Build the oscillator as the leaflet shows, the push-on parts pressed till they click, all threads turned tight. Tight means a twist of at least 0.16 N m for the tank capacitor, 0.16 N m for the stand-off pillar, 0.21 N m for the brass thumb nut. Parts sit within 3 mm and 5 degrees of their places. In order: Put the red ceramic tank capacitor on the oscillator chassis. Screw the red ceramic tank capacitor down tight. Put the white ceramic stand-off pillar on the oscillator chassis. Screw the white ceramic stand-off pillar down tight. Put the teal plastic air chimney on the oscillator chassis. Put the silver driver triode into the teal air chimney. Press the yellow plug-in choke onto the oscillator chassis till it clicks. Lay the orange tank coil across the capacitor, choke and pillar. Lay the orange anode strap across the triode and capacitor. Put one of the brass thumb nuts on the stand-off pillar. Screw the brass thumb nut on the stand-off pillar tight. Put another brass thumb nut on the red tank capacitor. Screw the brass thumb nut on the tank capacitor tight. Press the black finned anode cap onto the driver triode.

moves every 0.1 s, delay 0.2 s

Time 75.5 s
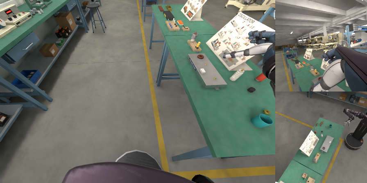C553 R585542325471549582576460551080t513490603i518589604m503590605r489590602l476588586e625552232 E511554

B559524446
B562525444
B565526441
B566527440
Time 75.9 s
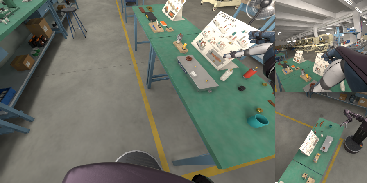C553 R585542325471549582576460551080t513490603i518589604m503590605r489590602l476588586e626552231 E511554

B566527440
B565527440
B566527439
B565526441
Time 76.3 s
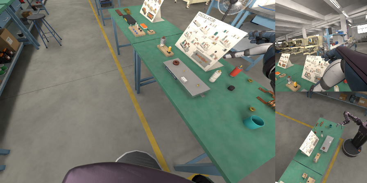C553 R585542325471549582576460551080t513490603i518589604m503590605r489590602l476588586e626552230 E511554

B562525444
B561525444
B558523447
B554522451
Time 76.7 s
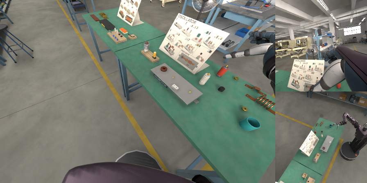C553 R585543325471549582576460551080t513490603i518589604m503590605r489590602l476588586e626552230 E511554

B550521454
B544519459
B539517464
B535515468
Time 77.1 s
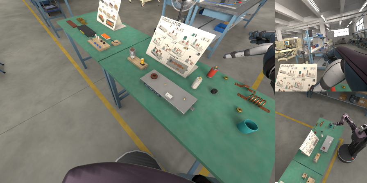C553 R585543325471549582576460551080t513490603i518589604m503590605r489590602l476588586e625552230 E511554

B529512473
B523510478
B517508485
B511505490
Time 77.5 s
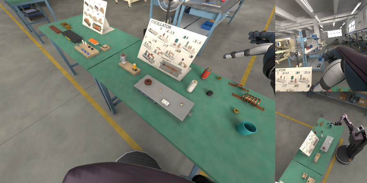C553 R585543325471549582576460551080t513490603i518589604m503590605r489590602l476588586e625552231 E511554

B504502496
hold
hold
hold
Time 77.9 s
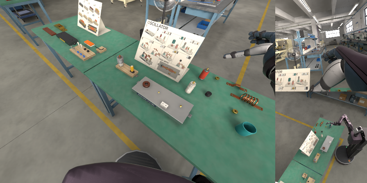C553 R585543325471549582576460551080t513490603i518589604m503590605r489590602l476588586e625552231 E511554

hold
hold
Ri499500500m500496500r500499500
Ri498500500m500476497r500485501l500495502
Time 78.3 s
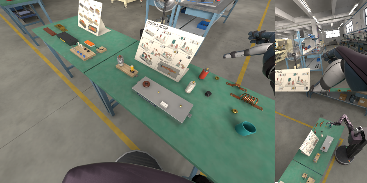C553 R585543325471549582576460551080t513490603i518589604m503590605r489590602l476588586e625552232 E511554

Ri496500500m501455480r501459492l503472506
Ri496500500m502456466r502448467l506450491
Rm501474463r502463457l506453467
Rm501491476r501486464l501475462
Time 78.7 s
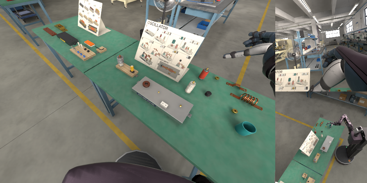C553 R585543325471549582576460551068t513490603i515589604m504553594r490559599l478569591e625552232 E511554

Rl501495476
Rr500500495l501501490
Rr500500498
R498500501500499501500
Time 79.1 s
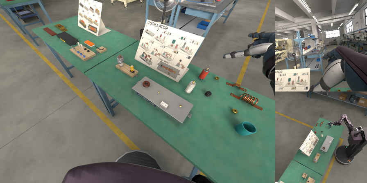C553 R585543325471549582576460551060t513489603i513588604m505537563r491534557l482532554e625552232 E511554

R495502503499498506500
R490504506498496513500
R485505509497493520500
R481505511496491528500
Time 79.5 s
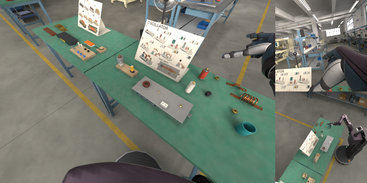C553 R583543326466548581578465553060t513489603i513588604m505537563r491534556l482533551e625552232 E511554

R476504513495490537500
R473501514493489545500
R471497514491488553500
R472490514489489560500
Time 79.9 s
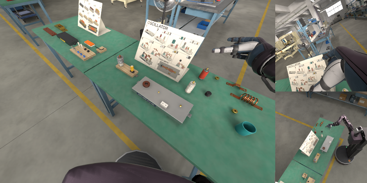C553 R574545330438531572577504564060t513489603i513588604m505537563r491534556l482533550e624554236 E511554

R476483515486489568500e497509515
R482475517484489575500e497510515
R493469519481490580500e496511516
R506466522478490586500e494514518
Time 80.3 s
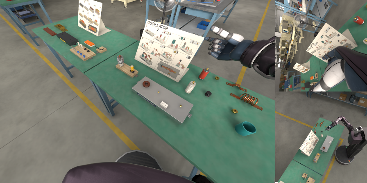C553 R563538336423476560530569566060t513489603i513588604m505537563r491534556l482533550e623558243 E511554

R521467526477490589500e493515518
R536474530477490592500
R549483534478490594500
R560498537479490596500
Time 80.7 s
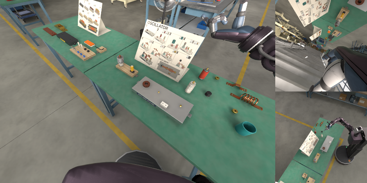C553 R570523346480431569429559539060t513489603i513588604m505537563r491534556l482533550e621563250 E511554

R566515537481491596500e488521517
R568533535485494594500e488519515
R566549531488498593500e488518514
R559564526490502590500e487519513
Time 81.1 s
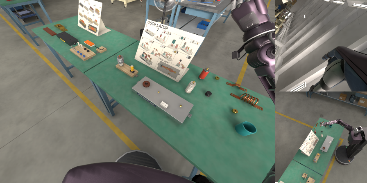C553 R598526362542477588419446524060t513489603i513588604m505537563r491534556l482533550e616571258 E511554

R548572519492506583500e487518511
R537578513493510577500e487517510
R527580506493514570500e488515509
R516575500493516561500e489513508
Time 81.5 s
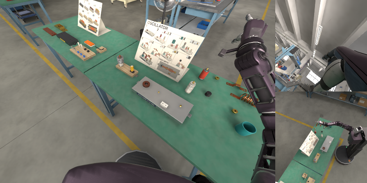C553 R621555373530542585525410536060t513489603i513588604m505537563r491534556l482533550e611579263 E511554

R507569496494516552500e490512506
R501560494494515544500e491510505
R497549493494513535500e493507504
R496536493495511526500e495505503
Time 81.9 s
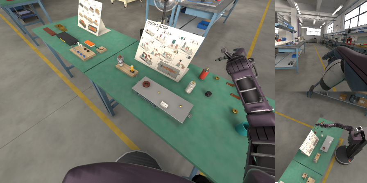C553 R626586373500564577589465529060t513489603i513588604m505537563r491534556l482533550e606584266 E511554

R495525494496508517500e496504503
R497512496497504509500e498502502
R498503498e500500501
Re500499500
